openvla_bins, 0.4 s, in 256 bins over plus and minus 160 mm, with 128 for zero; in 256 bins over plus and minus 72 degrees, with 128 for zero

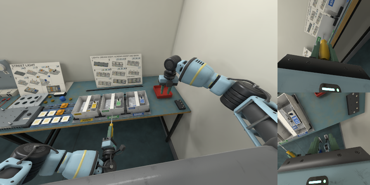R 181 -3 637, -1 75 66, 100 2 -1, 33. L -184 245 617, -14 -66 73, 13 72 68, 25. Base. Head -8 42. Camera 639, 0 -74 -67

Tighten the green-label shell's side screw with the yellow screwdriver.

128 128 128 128 128 128 77 130 137 119 130 139 116 1 128 128 128 128 128
